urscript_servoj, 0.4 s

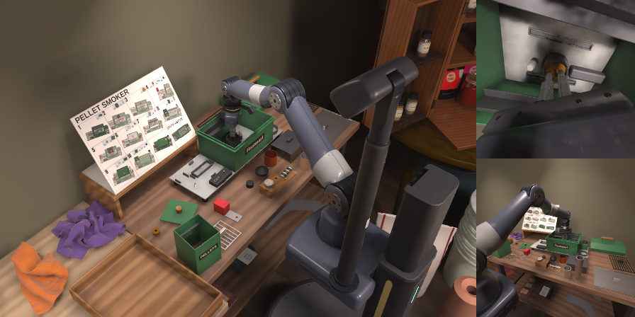R joints 10 63 44 1 73 133, 677 -106 104, 1 1 -100, -61 80 0, 12. Torso joints 507. Base. Camera -396 919 1278, 53 -52 -66, -71 -71 -1
servoj([0.1740, 1.0986, 0.7662, 0.0089, 1.2687, 2.3147])
rq_move(228)
set_torso([0.507])
set_base([0.000, 0.000, 0.0000])

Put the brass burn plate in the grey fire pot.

servoj([0.1742, 1.1238, 0.7768, 0.0092, 1.2314, 2.3140])
rq_move(255)
